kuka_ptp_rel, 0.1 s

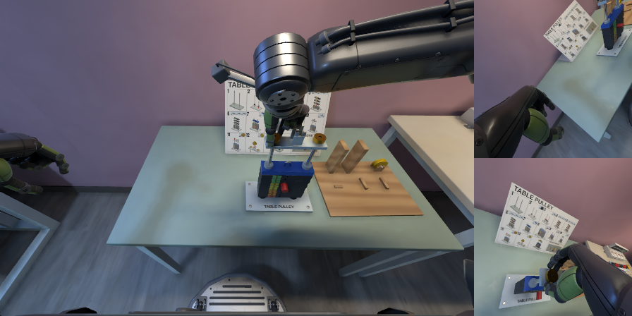R joints 125 26 -104 118 85 -94 116, 424 -87 295, 0 0 -100, 88 -47 0, 28, tips 14 25 124, 24 67 125, 6 68 125, -10 40 57, -22 41 52. L joints 59 117 -49 126 117 -55 -14, 311 398 276, 0 -1 -100, -90 43 -1, 23, tips 15 -20 125, 15 -74 125, 6 -43 74, -10 -40 66, -21 -39 60. Torso joints 338. Base. Head 0 49. Camera 98 3 584, 66 0 -75, 0 -100 0

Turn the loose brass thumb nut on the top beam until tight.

R: PTP_REL {A1 -1.42, A2 4.37, A3 1.43, A4 1.64, A5 -1.77, A6 5.52, A7 -11.72}
R: GRIP(30.3)
R: SET_middle({middle_x 0.0, middle_y 1.0, middle_z 0.0})
L: PTP_REL {A1 0.01, A2 0.00, A3 -0.06, A4 -0.05, A5 0.03, A6 0.01, A7 -0.07}
L: GRIP(23.0)
